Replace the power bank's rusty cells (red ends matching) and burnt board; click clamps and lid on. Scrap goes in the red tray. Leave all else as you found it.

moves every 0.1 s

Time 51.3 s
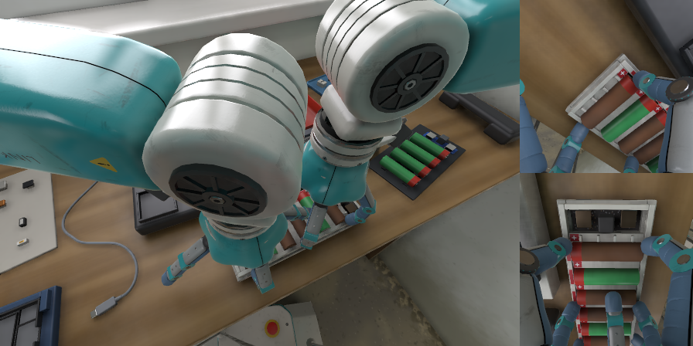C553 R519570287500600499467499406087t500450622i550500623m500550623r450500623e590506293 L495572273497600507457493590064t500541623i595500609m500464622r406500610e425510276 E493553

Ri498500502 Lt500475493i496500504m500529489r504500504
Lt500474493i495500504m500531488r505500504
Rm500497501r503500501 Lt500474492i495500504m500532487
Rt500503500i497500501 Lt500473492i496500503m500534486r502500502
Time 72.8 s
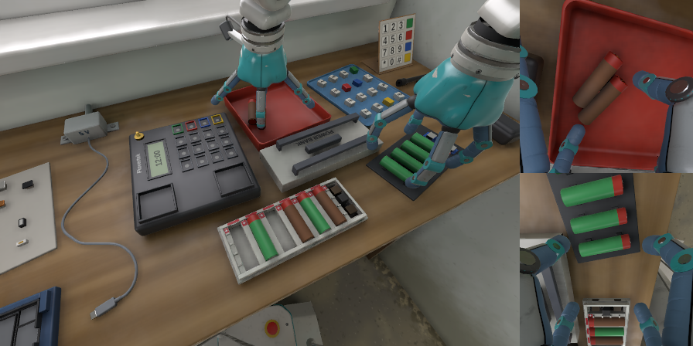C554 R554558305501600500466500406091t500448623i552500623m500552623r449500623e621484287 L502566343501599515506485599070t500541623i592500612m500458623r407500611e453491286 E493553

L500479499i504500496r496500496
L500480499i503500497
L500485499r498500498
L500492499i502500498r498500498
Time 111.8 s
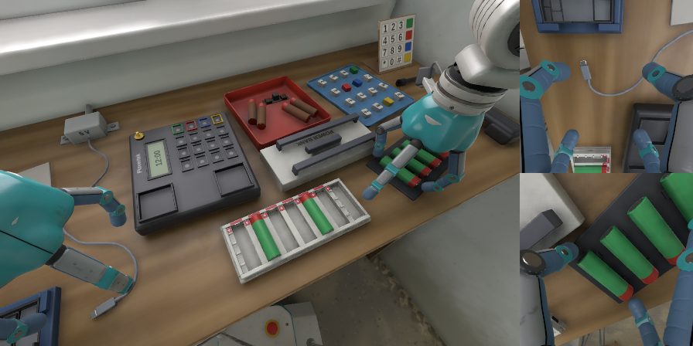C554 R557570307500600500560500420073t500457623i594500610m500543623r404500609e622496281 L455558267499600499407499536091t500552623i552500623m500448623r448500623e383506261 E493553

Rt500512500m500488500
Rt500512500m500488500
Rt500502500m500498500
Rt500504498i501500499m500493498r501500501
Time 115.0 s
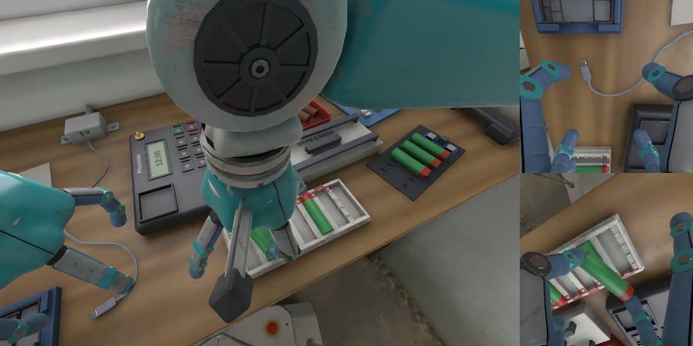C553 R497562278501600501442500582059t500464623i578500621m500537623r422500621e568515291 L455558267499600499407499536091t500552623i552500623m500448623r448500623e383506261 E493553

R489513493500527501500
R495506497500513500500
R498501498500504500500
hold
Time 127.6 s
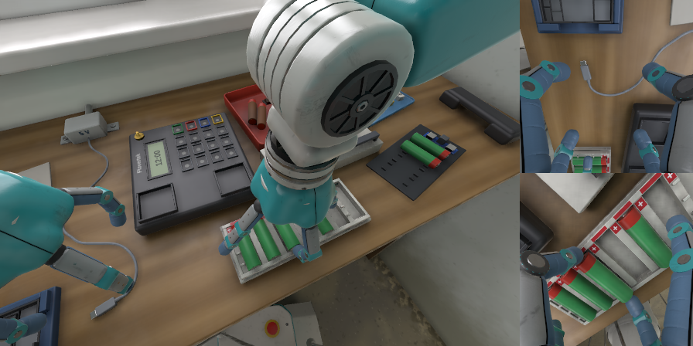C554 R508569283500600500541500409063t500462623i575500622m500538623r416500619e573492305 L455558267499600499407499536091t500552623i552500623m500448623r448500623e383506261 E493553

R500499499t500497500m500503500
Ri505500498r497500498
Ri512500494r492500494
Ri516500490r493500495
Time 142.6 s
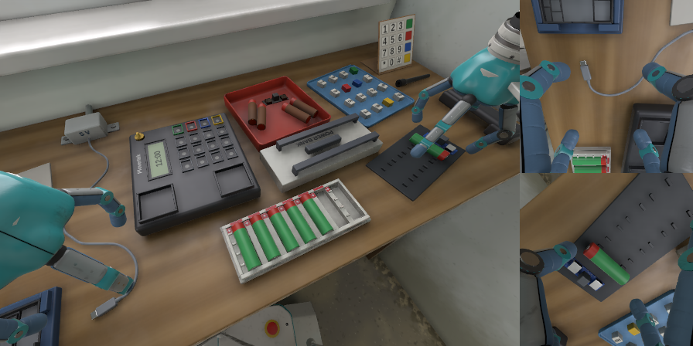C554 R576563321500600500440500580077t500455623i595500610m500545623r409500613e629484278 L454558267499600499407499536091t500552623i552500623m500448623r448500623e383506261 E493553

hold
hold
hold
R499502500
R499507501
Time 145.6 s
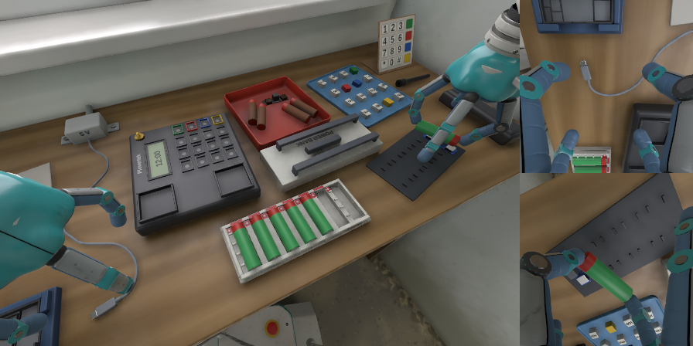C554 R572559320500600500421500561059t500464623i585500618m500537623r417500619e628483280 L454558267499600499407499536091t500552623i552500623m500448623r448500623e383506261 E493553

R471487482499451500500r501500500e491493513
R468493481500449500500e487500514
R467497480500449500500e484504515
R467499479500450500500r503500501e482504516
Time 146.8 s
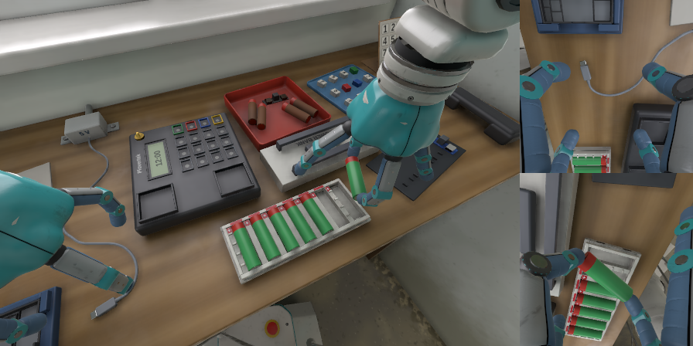C554 R531559295500600500502500400059t500464623i585500618m500537623r424500621e601485301 L454558267499600499407499536091t500552623i552500623m500448623r448500623e383506261 E493553

R483517489500463500500
R489512493500474500500
R495506497500487500500
R499501498500496500500
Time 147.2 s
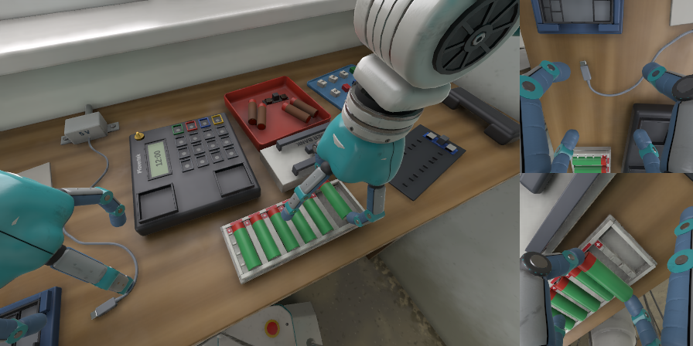C554 R526565292500600500541499409059t500464623i585500618m500537623r424500621e593487303 L454558267499600499407499536091t500552623i552500623m500448623r448500623e383506261 E493553

hold
hold
R501500499
R501501499
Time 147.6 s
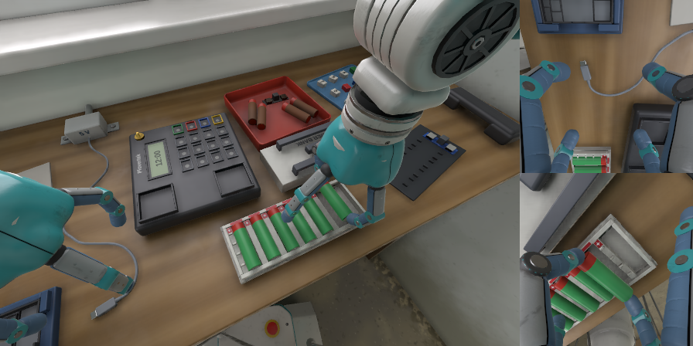C554 R526565292500600500542499409059t500464623i585500618m500537623r424500621e593487303 L454558267499600499407499536091t500552623i552500623m500448623r448500623e383506261 E493553

R502503499
R502505499501501501500
R501505499
R500504499
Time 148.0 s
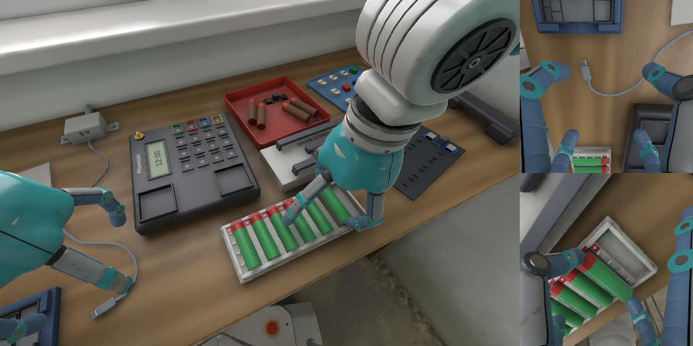C554 R526567292499600500541501409059t500464623i585500618m500537623r424500621e594489302 L454558267499600499407499536091t500552623i552500623m500448623r448500623e383506261 E493553

R500503499
R500502499
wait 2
Rt500508498m500489498
Rt500503499m500496499
Rt500499500m500501500
Rt500498500m500502500
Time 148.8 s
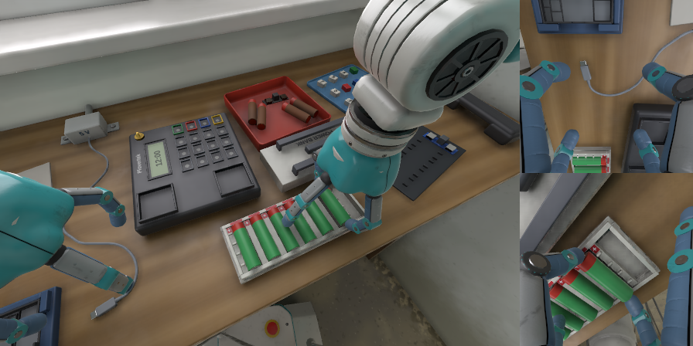C554 R526568292499600500541501409062t500463623i585500618m500538623r424500621e594489302 L454558267499600499407499536091t500552623i552500623m500448623r448500623e383506261 E493553

Rt500497500m500503500
Rt500496500m500504500
hold
Ri506500496m500502500r491500495
Ri508500494r486500492
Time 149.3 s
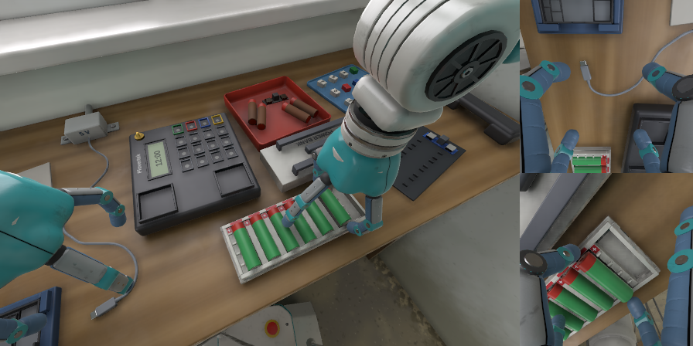C554 R526569291499600500541500409069t500459623i585500618m500541623r424500621e594489302 L454558267499600499407499536091t500552623i552500623m500448623r448500623e383506261 E493553

Ri506500496
Rr490500494
R500496499i504500497r493500495
R500493499t500504500i506500495m500496500r493500495
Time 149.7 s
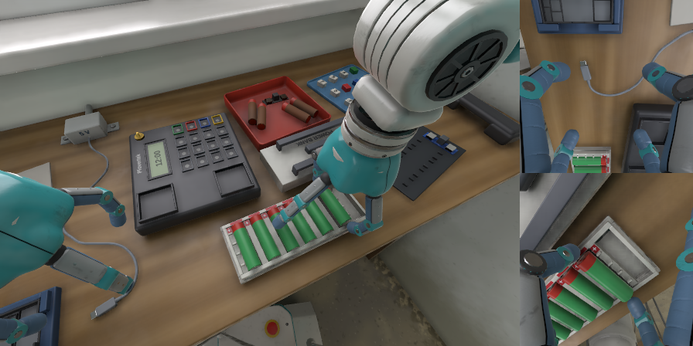C554 R526568291499600500541500409070t500459623i591500613m500541623r408500612e594489302 L454558267499600499407499536091t500552623i552500623m500448623r448500623e383506261 E493553

R500491499t500512500m500488500
R500491499t500512500m500488500
R500494499t500503499i501500499m500496499r499500499
Rt500505499i498500502m500492498r503500502
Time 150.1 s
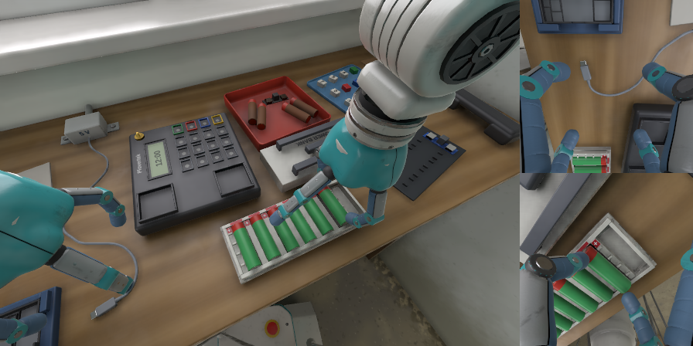C554 R526565291499600500541501409049t500469623i596500609m500532623r404500609e594488302 L454558267499600499407499536091t500552623i552500623m500448623r448500623e383506261 E493553

R500501499t500501500i500500499m500498500r500500499
R500504499t500506499i499500501m500493499r501500501
R500507499i497500502r503500503
R500508499t500501500i502500498m500499500r499500499
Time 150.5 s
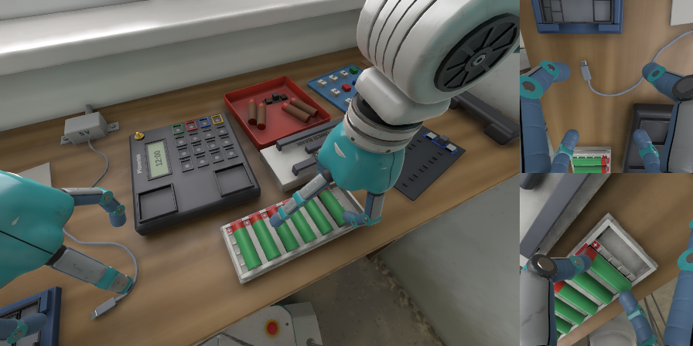C554 R526567291499600500541501409041t500473622i594500611m500527622r405500610e594489302 L454558267499600499407499536091t500552623i552500623m500448623r448500623e383506261 E493553

R501508499t500503500i501500499m500496500r502500502
R501507499i496500503m500497500r503500502
Rr505500504
Rt500502500m500497500r505500504
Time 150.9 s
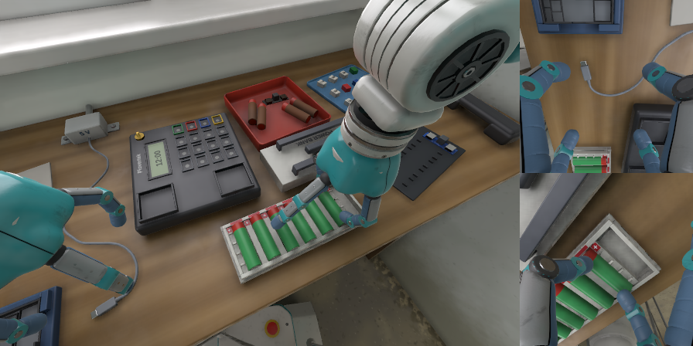C553 R526568291499600501541501409037t500474622i591500613m500524621r409500613e594489302 L454558267499600499407499536091t500552623i552500623m500448623r448500623e383506261 E493553

Rt500501500i495500504m500499500r505500504
Rm500501501r503500502
Rt500499500i498500501r501500500
R501499499t500498501i501500499m500503502r498500498
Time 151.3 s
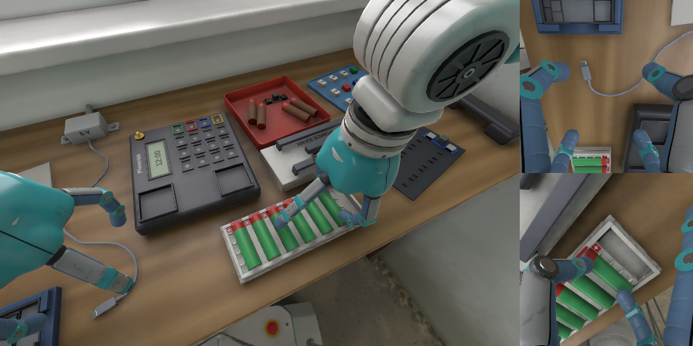C553 R526568291499600501541501409035t500475622i587500616m500523621r413500616e594489302 L454558267499600499407499536091t500552623i552500623m500448623r448500623e383506261 E493553

R502492499t500496501i506500495m500506502r493500495
R507480503499499500500t500495501i509500493m500507502r492500494
R515471508500498500500t500502501i508500494m500498501r493500495
R527472516500497500500t500511501m500490501
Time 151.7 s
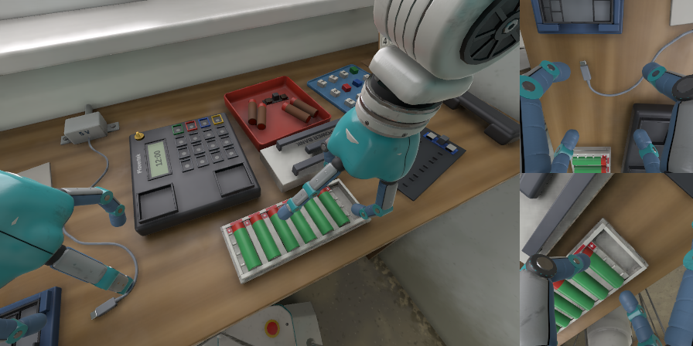C554 R529561293499600500542501409044t500471623i594500610m500528623r406500610e598484302 L454558267499600499407499536091t500552623i552500623m500448623r448500623e383506261 E493553

R538478523500496500500
R546487528500495500500t500503499m500495498
R549495529500495499500t500505498i497500503m500491497r503500502
R550499530500495499500t500502500i499500500m500498500r500500499
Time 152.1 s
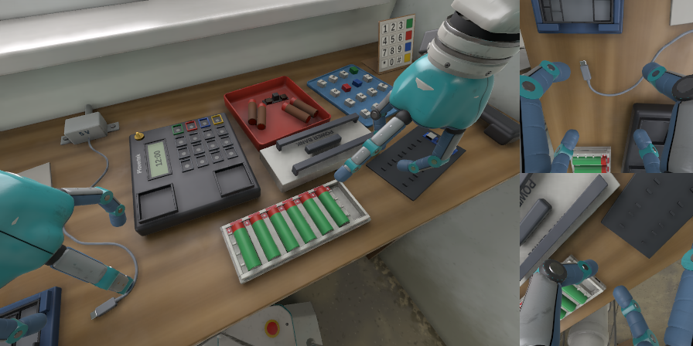C554 R548556304500600500548500412025t500480623i596500609m500518622r405500609e614472296 L454558267499600499407499536091t500552623i552500623m500448623r448500623e383506261 E493553

R550499530500495500500i500500499r499500499
R551499530500495500500i502500498
R550500529500495500500
R547506527500495499500i501500500
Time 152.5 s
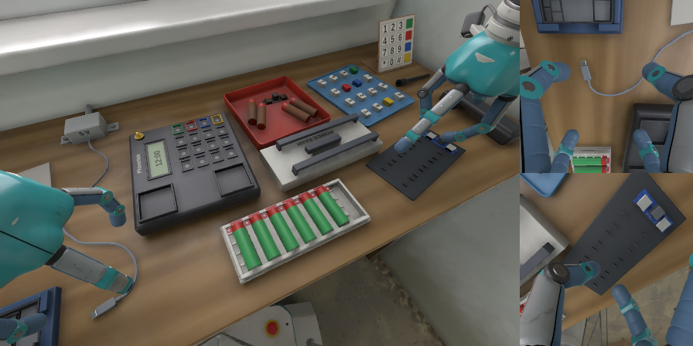C554 R567556316499600500554500416022t500482623i596500608m500518623r404500608e625466288 L454558267499600499407499536091t500552623i552500623m500448623r448500623e383506261 E493553

R543513525500495499500
R532516518500496500500
R520514511501497500500
R509508505
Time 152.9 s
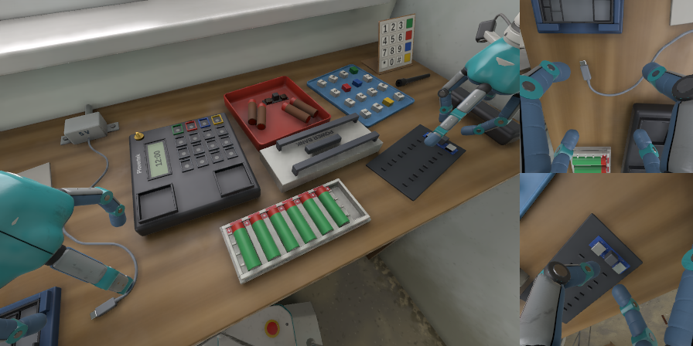C554 R583562325499600500559500419022t500482623i596500608m500518623r404500608e627467285 L454558267499600499407499536091t500552623i552500623m500448623r448500623e383506261 E493553

hold
hold
R500499499
hold
R500503499500501500500
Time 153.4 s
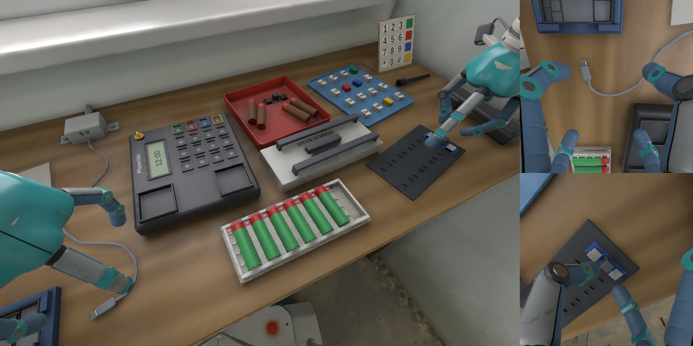C554 R584563326500600500559500420022t500482623i596500609m500518623r404500608e627468285 L454558267499600499407499536091t500552623i552500623m500448623r448500623e383506261 E493553

R500507498
R501511498500502499500
R501512498
R500510498500501500500
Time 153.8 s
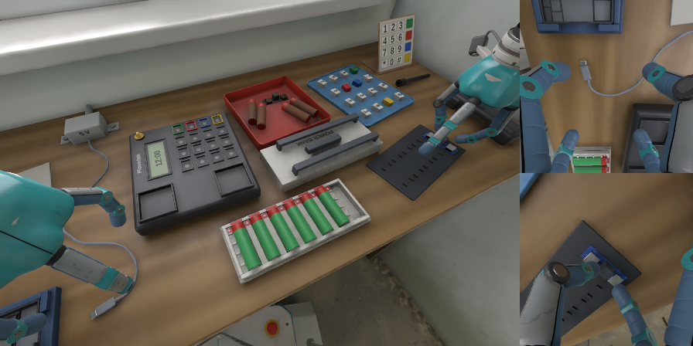C554 R584568325500600500558500418022t500482623i596500609m500518623r404500608e626471286 L454558267499600499407499536091t500552623i552500623m500448623r448500623e383506261 E493553

R500507499
hold
hold
Rt500505500m500495500
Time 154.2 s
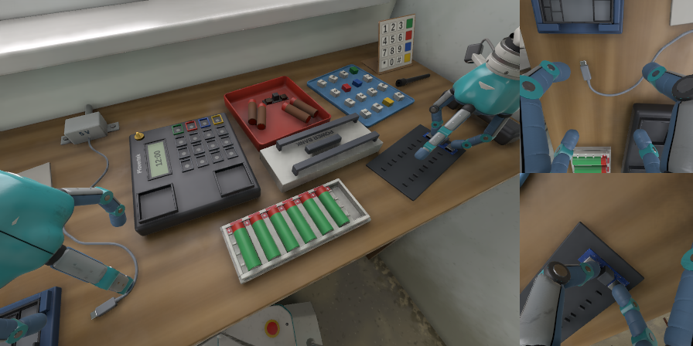C554 R584570325500600500557500418022t500482623i596500609m500518623r404500608e626472286 L454558267499600499407499536091t500552623i552500623m500448623r448500623e383506261 E493553

hold
R500499500t500506500m500494500
Rt500506500m500494500
Rt500506500m500494500
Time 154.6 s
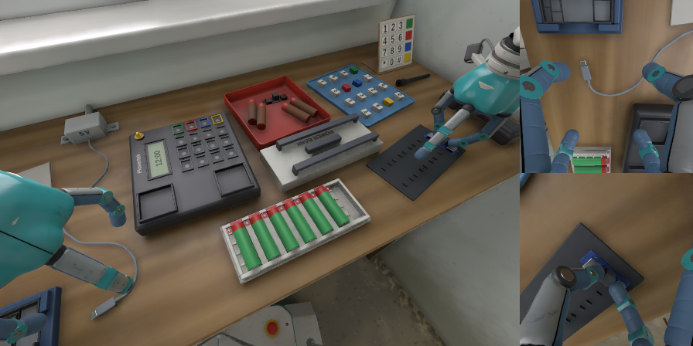C554 R584570325500600500557500418012t500488624i596500609m500513624r404500608e626472286 L454558267499600499407499536091t500552623i552500623m500448623r448500623e383506261 E493553

Rt500502499m500497498
Rt500504497i499500501m500491495r502500502
Rt500507495i495500504m500488492r505500504
Ri494500505m500489494
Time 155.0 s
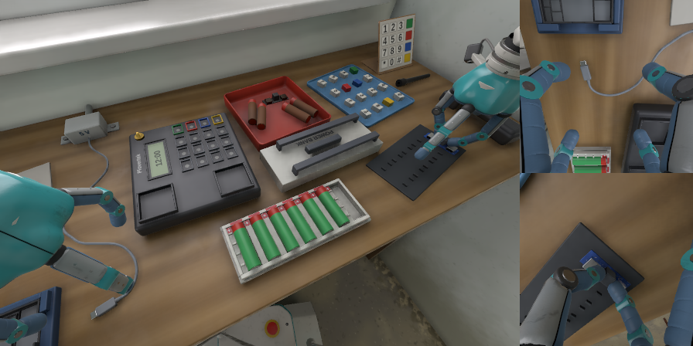C554 R584570325500600500557500418009t500489623i595500610m500511623r405500610e626472286 L454558267499600499407499536091t500552623i552500623m500448623r448500623e383506261 E493553

Rt500508496i494500505m500489495r505500504
Ri495500504r505500504
Ri495500504r505500504
Ri495500504m500489494r506500504
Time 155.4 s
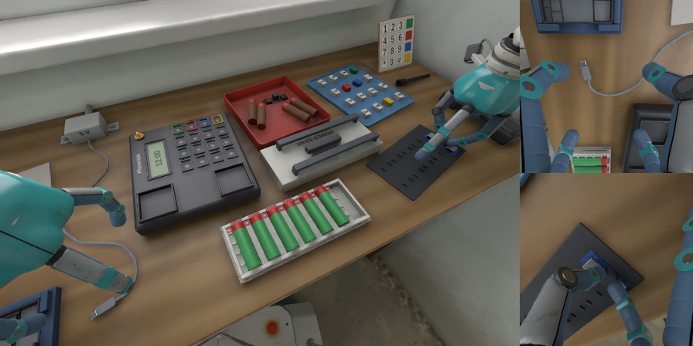C554 R584570325500600500557500418008t500490623i589500615m500511624r411500614e626472286 L454558267499600499407499536091t500552623i552500623m500448623r448500623e383506261 E493553

R500498499r506500504
R500493499r506500504
R499486499500501500500r506500503
R496478497500508500500r506500503
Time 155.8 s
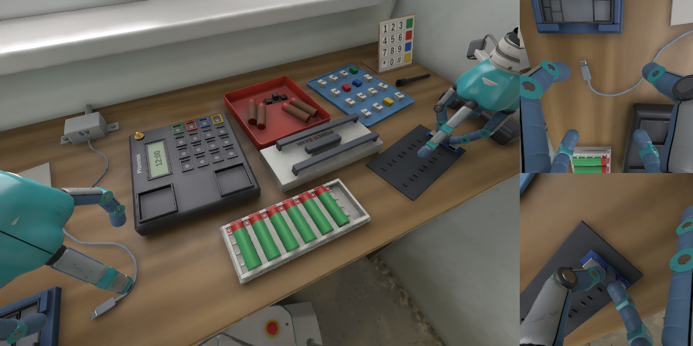C554 R584568325500600500557500418008t500489623i585500617m500511623r418500619e626471286 L454558267499600499407499536091t500552623i552500623m500448623r448500623e383506261 E493553

R492473495500518500500
R485474491500531500500r505500502e502487499
R479478487500542500500e499491502
R474486484500549501500e496499504
